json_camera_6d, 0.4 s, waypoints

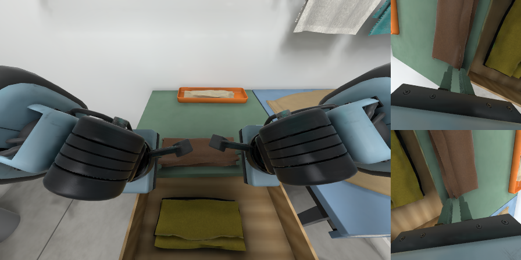R 123 75 353, 0 26 96, -1 -96 26, 17. L -102 82 346, 0 26 97, 0 97 -26, 17. Base. Head 0 45. Camera 1158, 0 -71 -71
{"right": {"position": [0.123, 0.075, 0.353], "rotation": [-1.000, 0.013, 0.001, -0.012, -0.965, 0.264], "gripper": 0.017}, "left": {"position": [-0.102, 0.082, 0.346], "rotation": [1.000, 0.002, -0.004, -0.003, 0.967, -0.256], "gripper": 0.017}, "base": [0.000, 0.000, 0.000], "head": [-0.002, 0.786]}

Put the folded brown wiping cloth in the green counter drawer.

{"right": {"position": [0.117, 0.033, 0.366], "rotation": [-1.000, 0.014, -0.001, -0.013, -0.862, 0.508], "gripper": 0.014}, "left": {"position": [-0.098, 0.037, 0.361], "rotation": [1.000, -0.002, -0.004, 0.000, 0.864, -0.503], "gripper": 0.014}, "base": [0.000, 0.000, 0.000], "head": [-0.003, 0.783]}
